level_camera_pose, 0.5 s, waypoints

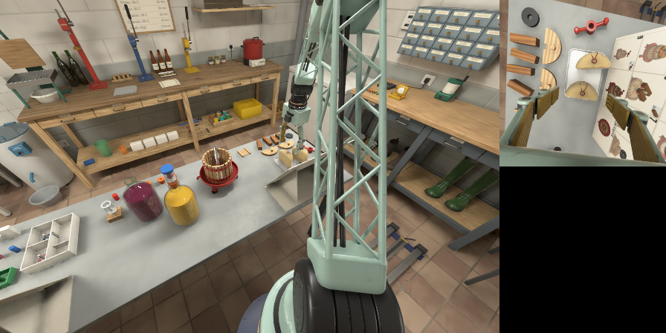R 231 661 861, -1 100 -1, 55 0 -84, 122. Camera 1588, 0 70 72, 100 0 0
R558665465499600499555500416122

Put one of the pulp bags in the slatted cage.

R558677466500600500554500416123
